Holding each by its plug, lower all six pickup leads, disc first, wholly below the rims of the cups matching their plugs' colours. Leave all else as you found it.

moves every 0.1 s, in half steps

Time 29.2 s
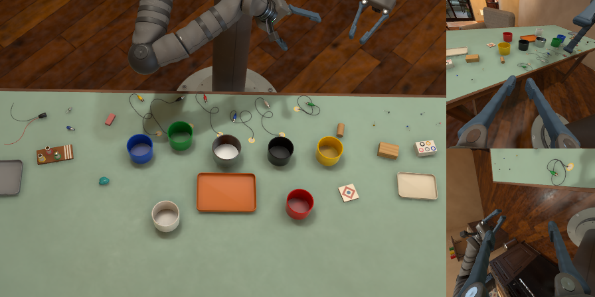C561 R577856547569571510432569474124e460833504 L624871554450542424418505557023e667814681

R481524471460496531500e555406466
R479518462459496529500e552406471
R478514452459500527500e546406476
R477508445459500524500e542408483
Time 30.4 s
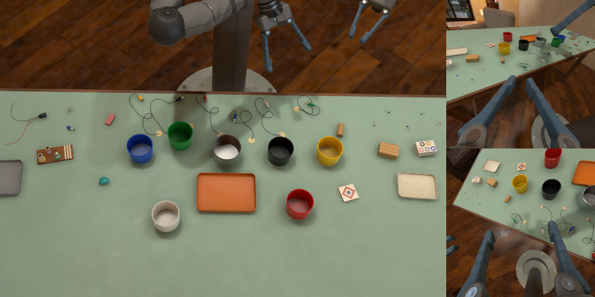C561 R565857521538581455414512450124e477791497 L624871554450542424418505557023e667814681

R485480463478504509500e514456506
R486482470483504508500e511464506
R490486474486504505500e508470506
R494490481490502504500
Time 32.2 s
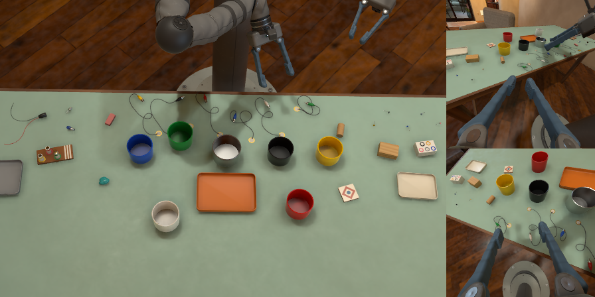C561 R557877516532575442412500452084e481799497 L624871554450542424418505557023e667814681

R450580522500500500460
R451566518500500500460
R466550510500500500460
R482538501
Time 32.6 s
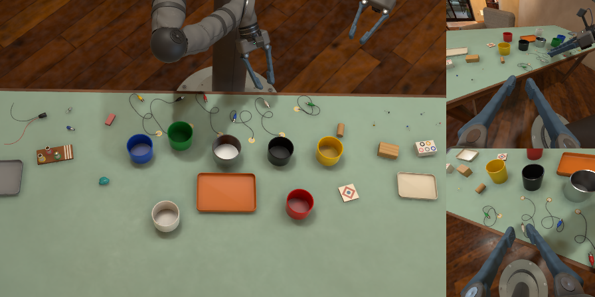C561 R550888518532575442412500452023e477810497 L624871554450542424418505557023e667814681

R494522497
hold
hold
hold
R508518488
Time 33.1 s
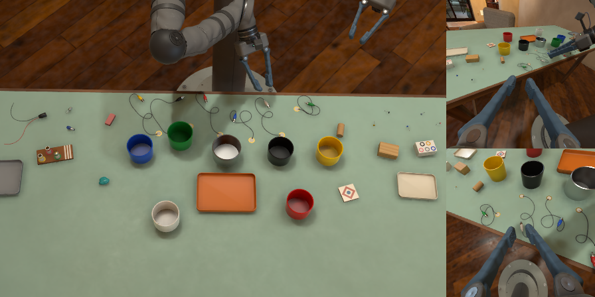C561 R549890518532575442412500452023e476812497 L624871554450542424418505557023e667814681

R514538474
R519554464
R520556463
R518550467
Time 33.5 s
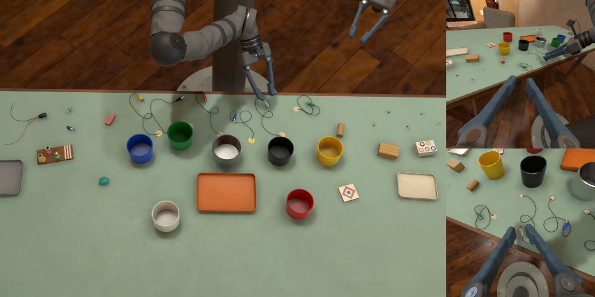C561 R552898513531575442412500452023e476815498 L624871554450542424418505557023e667814681

R517542474
R509530483
R505520490
R503510494
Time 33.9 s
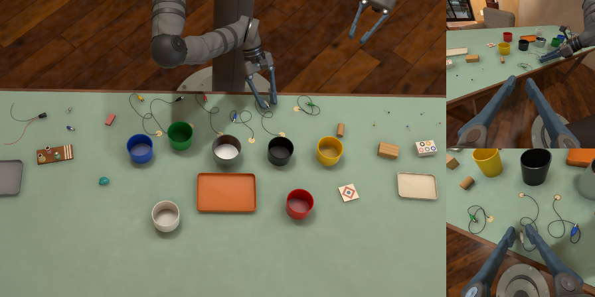C561 R554903509532575442412500452023e476818498 L624871554450542424418505557023e667814681

hold
hold
R502508496500500500490
R502506496500500500490
R502506496500500500490
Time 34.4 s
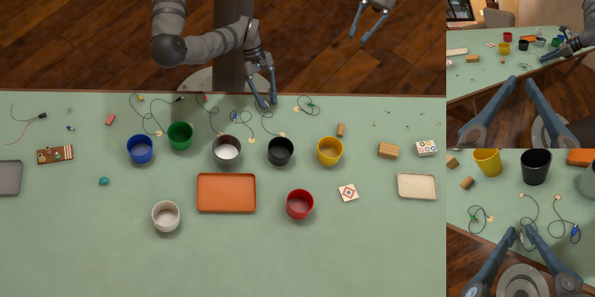C561 R554903509532576443413500451016e476817498 L624871554450542424418505557023e667814681

hold
R500504497500500500494
hold
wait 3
R502488496
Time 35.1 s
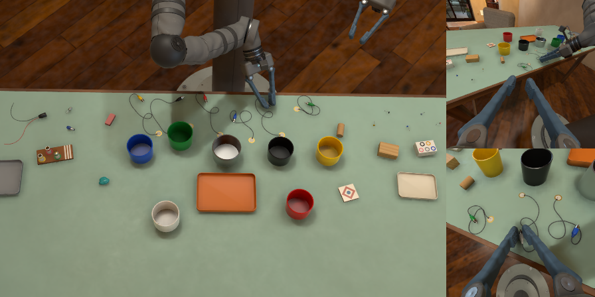C561 R554903509532576443413500451009e476817498 L624871554450542424418505557023e667814681

R502466490500502500500
R508432476
R516402461500504500500
R522380444500508500500
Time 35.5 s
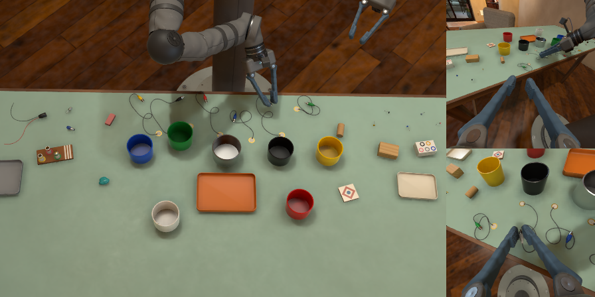C561 R555894505531576442412500452009e474810497 L624871554450542424418505557023e667814681

R527368435499510499500
R529364428499512499500
R530362426499512499500
R530360426499512501500
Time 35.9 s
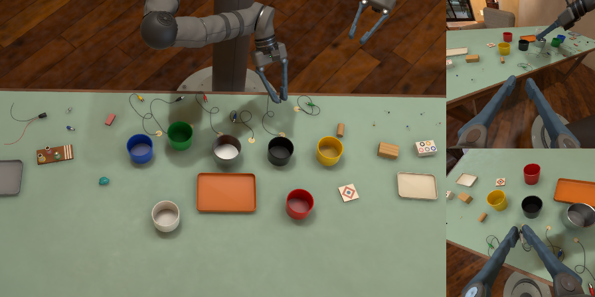C561 R560871493528575440409501458009e472794497 L624871554450542424418505557023e667814681

R529360425499512501500
R529360425499512501500
R526360427499510499500
R516360434499510499500
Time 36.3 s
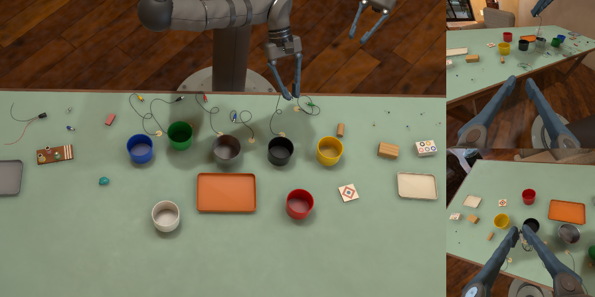C561 R565846480523575438407500464009e471779500 L624871554450542424418505557023e667814681

R503360441499512499500
R484360450497512500500
R469364458497512500500e469432528
R452382457497512500500
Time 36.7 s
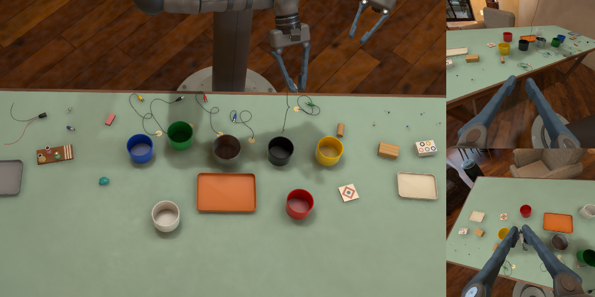C561 R563822471520574436404500471009e468767504 L624871554450542424418505557023e667814681

R441406451499512499500
R430444442499512499500
R421474434499512501500
R410494425499512501500
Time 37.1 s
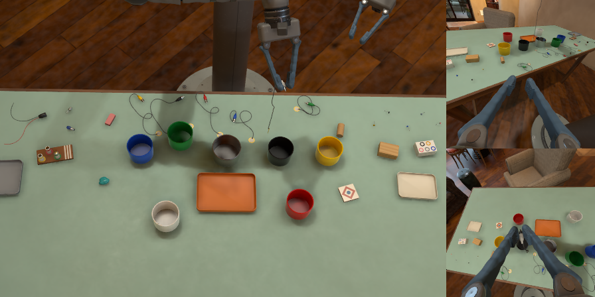C561 R552810462516574434403501477009e458764507 L624871554450542424418505557023e667814681

R400500418499512501500
R395500415497512500500
R393500413497512500500
R395500412497510500500
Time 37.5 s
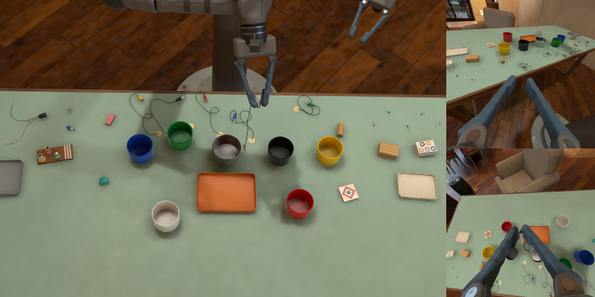C561 R534810447511573433401500484009e446771508 L624871554450542424418505557023e667814681

R395500412497512500500e443528515
R393500413500512500500
R395500415499512501500
R393500413499512501500
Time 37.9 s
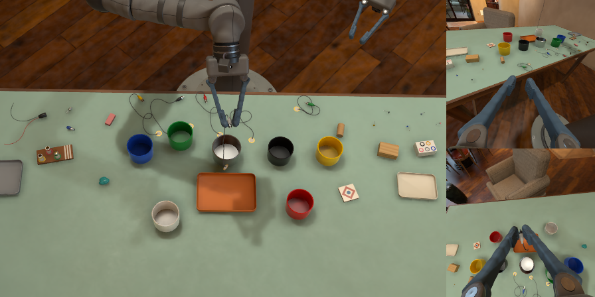C561 R516809432506573432400500491009e436776510 L624871554450542424418505557023e667814681

R393500413497512500500
R393498413497512500500
R395500415497510500500
R401500419497510500500e484512506
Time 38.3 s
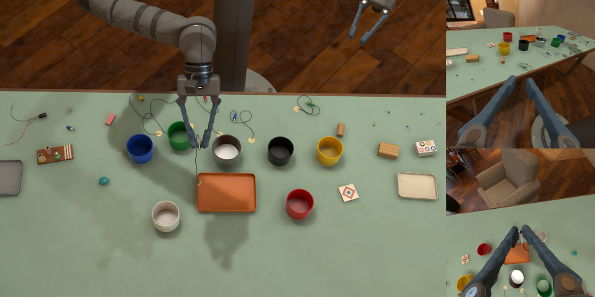C561 R497810417502573431400500498009e431780512 L624871554450542424418505557023e667814681

R410500425497508500500
R422498436497506500500
R432500443
R443500452
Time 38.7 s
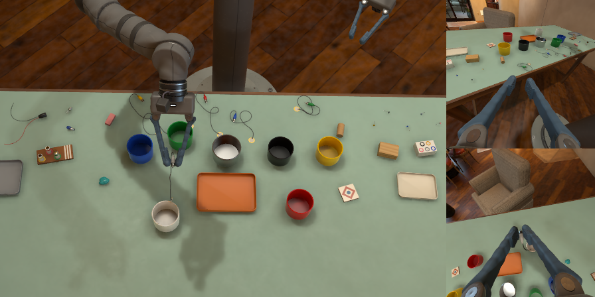C561 R482810405499572431400500502009e430782512 L624871554450542424418505557023e667814681

R452498460
R464498470
R474500478500502500500
R485500487
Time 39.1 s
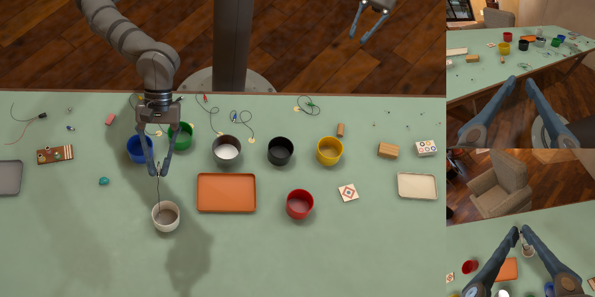C561 R475810400499572431400500502009e430783512 L624871554450542424418505557023e667814681

hold
hold
hold
hold
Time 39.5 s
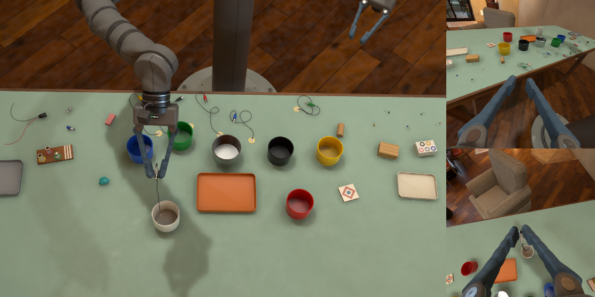C561 R474810399499572431400500502009e431783512 L624871554450542424418505557023e667814681

hold
hold
hold
hold
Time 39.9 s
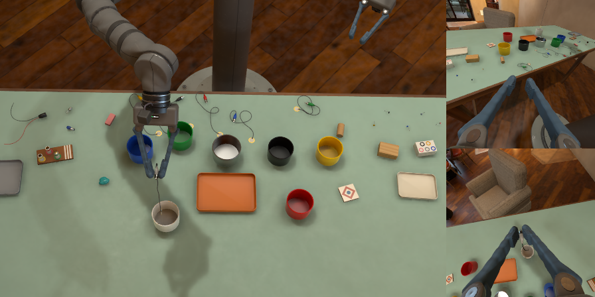C561 R474810399498572431400500502009e431783512 L624871554450542424418505557023e667814681

R502516490
R505534479
R513552469
R517558463
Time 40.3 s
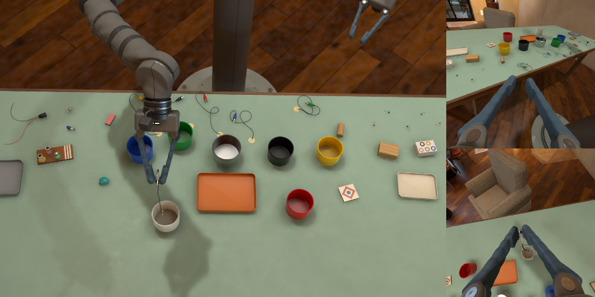C561 R475814396498572431400500502009e433785510 L624871554450542424418505557023e667814681

R508546455
R492534450e533506483
R471524459
R454522474
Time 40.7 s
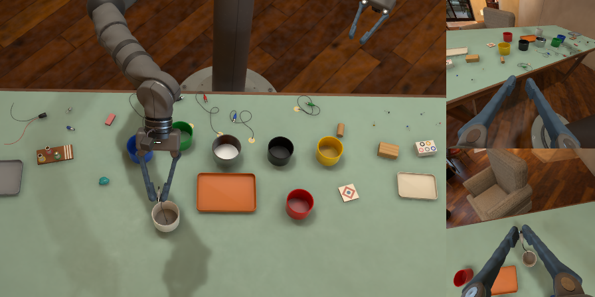C561 R475821388498572431400500502009e438786507 L624871554450542424418505557023e667814681

R442524493
R436526513
R439530534
R450532554
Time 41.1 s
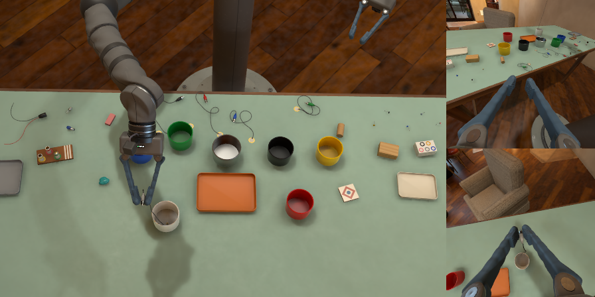C561 R464826389498572431400500503009e431789510 L624871554450542424418505557023e667814681

R470538571
R491542579
R516546580
R536548575
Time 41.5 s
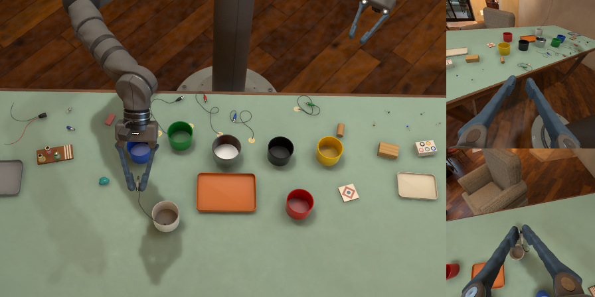C561 R461833402498571430400500503009e419793518 L624871554450542424418505557023e667815681

R560548562
R575548546e507500493
R586544519
R589538497
